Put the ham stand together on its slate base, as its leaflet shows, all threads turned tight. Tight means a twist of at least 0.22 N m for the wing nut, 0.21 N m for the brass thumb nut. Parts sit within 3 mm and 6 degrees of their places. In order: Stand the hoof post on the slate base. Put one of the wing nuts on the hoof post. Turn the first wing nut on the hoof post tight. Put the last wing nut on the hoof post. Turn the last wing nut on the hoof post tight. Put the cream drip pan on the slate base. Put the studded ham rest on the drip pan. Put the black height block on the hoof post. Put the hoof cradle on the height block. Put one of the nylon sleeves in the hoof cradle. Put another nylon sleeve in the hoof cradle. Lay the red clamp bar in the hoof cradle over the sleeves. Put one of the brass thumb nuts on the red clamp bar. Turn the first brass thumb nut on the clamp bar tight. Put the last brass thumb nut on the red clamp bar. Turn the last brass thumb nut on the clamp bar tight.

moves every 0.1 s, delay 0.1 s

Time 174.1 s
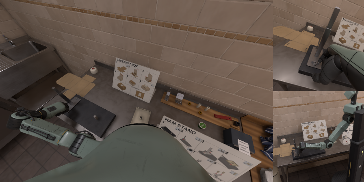C553 R354668326478596517560499580028t519525648i519593650m508552590r487549580e431636265 E506553

R487500490i500495499
R485499496i500494499
R484499501i501492500
R484499508i501492500
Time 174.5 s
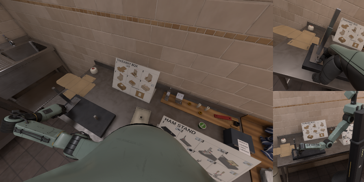C553 R349669323479596517561499579029t519524648i519592650m508552589r487549580e428633263 E506553

R487500514
R494500516
R501500517i500501500
R507500515i500503500
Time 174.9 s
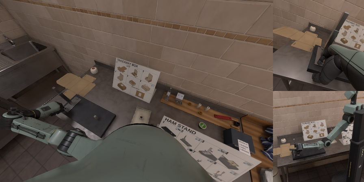C553 R345668328479596517560499580024t519524648i520583650m508552589r487549580e424627266 E506553

R511501512i499504500
R515501507i499506501
R517501502i499507501
R516501495i499507501
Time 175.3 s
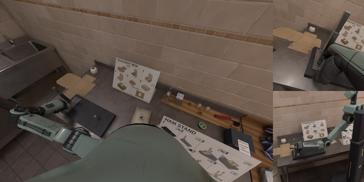C553 R350668332478596517560500580024t519525649i520585650m508552590r487549580e427630268 E506553

R513501490i499505500
R508500486
R503500484
R497500484i499498500
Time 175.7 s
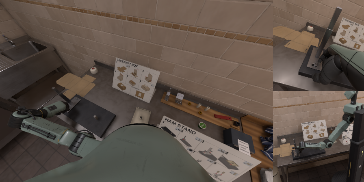C553 R354668327478596517560500580028t519525648i519592650m508552590r487549580e431636265 E506553

R491500486
R487500491i500495500
R485500496i500493499
R484500502i501492499
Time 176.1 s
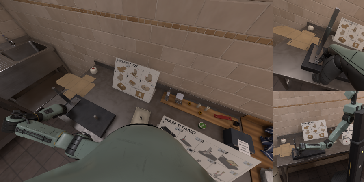C553 R351669323479596517560499580029t519525648i518594650m508552590r487549580e429634263 E506553

R484499508i501491499
R488500513
R494500516
R501500517i500501500
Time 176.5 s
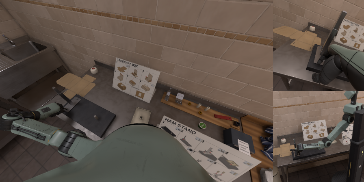C553 R345669326479596517560499580024t519524648i520584649m508552589r487549580e424628265 E506553

R507500515i499503501
R512501511i499505501
R515501508i499506501
R517501502i499507501
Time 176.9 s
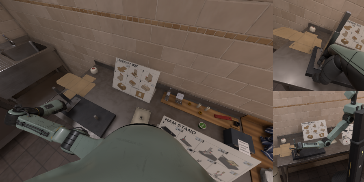C553 R348668332478596517560499580023t519525649i520583649m508552589r487549580e426628268 E506553

R516501496i499507501
R513501489
R508501485i499503500
R502502484
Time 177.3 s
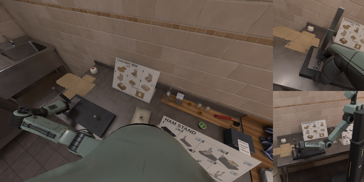C553 R354669329478596517560500580027t519525649i519591651m508552590r487549580e431635266 E506553

R497502485i499499499
R495501488i500496499
R494501493i500495499
R496500497i501494499
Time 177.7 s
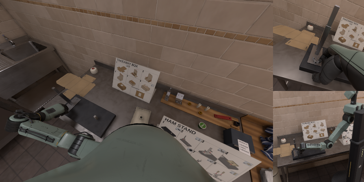C553 R353670323478596517560499580029t519525648i519593650m508552590r487549580e431636263 E506553

Ri501493500
Ri501493500
Ri501493500
hold
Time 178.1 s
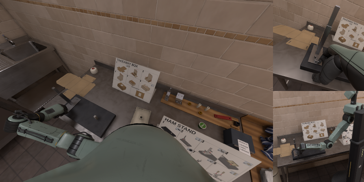C553 R352670323478596517560499580027t519524648i519589650m508552589r487549580e430635263 E506553

R499499499i501494499
R499497500
R497497500
R495498499
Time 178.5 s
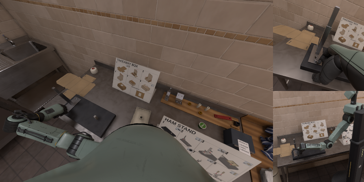C553 R352669323478596517560500580026t519524648i520586650m508552589r487549580e430635263 E506553

R492499498i500497500
R490500499
R489500502
R489500505i500498500
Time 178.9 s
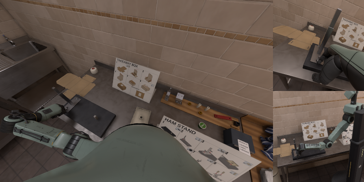C553 R349669323478596517560499580025t519525649i520586650m508552589r487549580e427632263 E506553

R491501508i500499500
R494501511i500501500
R497501512
R500501513i500503500
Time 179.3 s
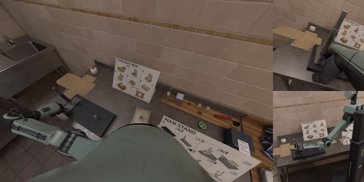C553 R345669327478596517560499580024t519525649i520583650m508552589r487549580e424628265 E506553

R504501512i500504500
R507501511i499505501
R507501508i499506501
R505501504i499508501
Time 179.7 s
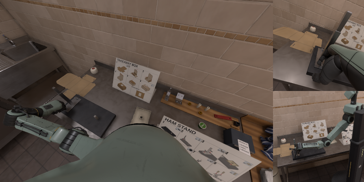C553 R347669331478596517560499580023t519525649i520582649m508552589r487549580e425628268 E506553

Ri499510501
Ri498512501
R503501502i498513501
R500499499i498513501
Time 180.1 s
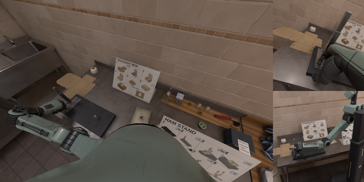C553 R347669331478596517560499580023t519525649i520582649m508552589r487549580e425628268 E506553

R496495494i498514501
R496491495i498512501
R501488502
R510489507i499502500
